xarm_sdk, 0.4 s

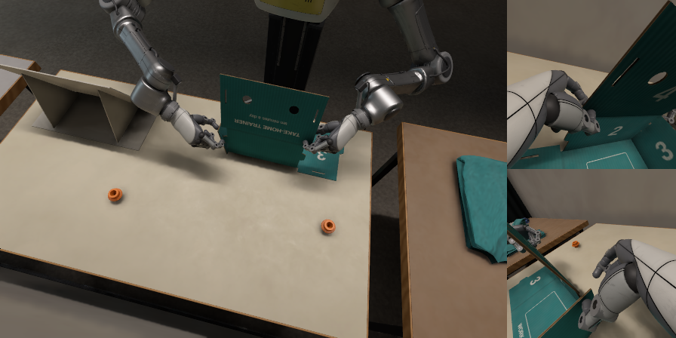R 578 -71 126, -47 63 -61, 80 60 1, 25, tips 15 23 122, 17 82 123, 7 47 81, -11 44 72. L 520 180 156, 3 -85 -53, -100 -4 1, 0, tips 21 -56 118, 19 -72 121, 7 -49 68, -11 -46 60. Base. Camera 989 160 797, -44 -13 -89, -33 94 3
right.set_servo_cartesian([577.7, -70.6, 126.0, 179.4, -52.2, 127.6])
right.set_gripper_position(204)
right.move_thumb(15.3, 23.4, 121.8)
right.move_index(16.7, 81.6, 123.2)
right.move_middle(6.8, 47.3, 80.7)
right.move_ring(-10.9, 43.6, 71.7)
left.set_servo_cartesian([520.2, 180.0, 155.8, 179.1, -58.2, -86.8])
left.set_gripper_position(0)
left.move_thumb(20.9, -56.4, 118.5)
left.move_index(19.4, -71.8, 121.1)
left.move_middle(6.6, -49.1, 67.8)
left.move_ring(-11.1, -46.3, 60.0)
base.move(0.0, 0.0, 0.0)

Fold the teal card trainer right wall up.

right.set_servo_cartesian([577.9, -69.5, 125.8, 179.4, -52.1, 127.5])
right.set_gripper_position(205)
right.move_thumb(15.3, 22.9, 121.7)
right.move_index(15.9, 82.0, 123.2)
right.move_middle(6.8, 47.3, 80.8)
right.move_ring(-11.2, 43.7, 71.5)
left.set_servo_cartesian([512.8, 178.5, 147.0, 176.3, -58.1, -84.7])
left.move_thumb(22.0, -69.8, 111.7)
left.move_index(21.2, -54.5, 114.4)
left.move_middle(6.7, -49.2, 67.8)
left.move_ring(-11.1, -46.0, 59.8)
base.move(0.0, -0.1, 0.0)
